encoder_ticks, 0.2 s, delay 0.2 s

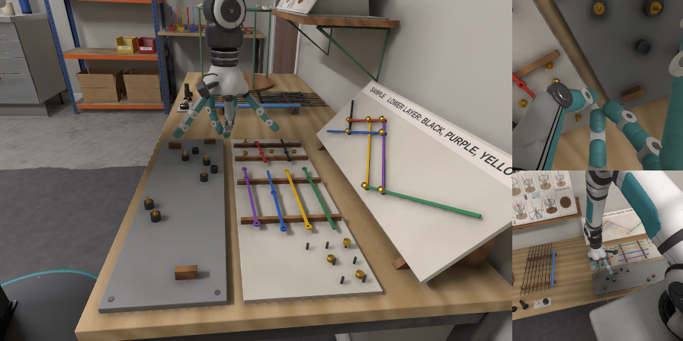R joints -7 53 102 0 25 -81, 570 61 49, 0 0 -100, 4 100 0, 11, tips 0 -13 146, 111 -36 131, 8 11 146, -8 11 146, -112 -36 130. Torso joints 734. Camera 425 -589 320, 29 82 -49, 95 -31 4
1971,2656,3203,2047,2335,1132,11,0,-13,146,111,-36,131,8,11,146,-8,11,146,-112,-36,130,734

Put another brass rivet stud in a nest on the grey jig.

1953,2726,3059,2049,2404,861,11,0,-14,146,114,-37,128,8,11,146,-8,11,146,-113,-37,129,734
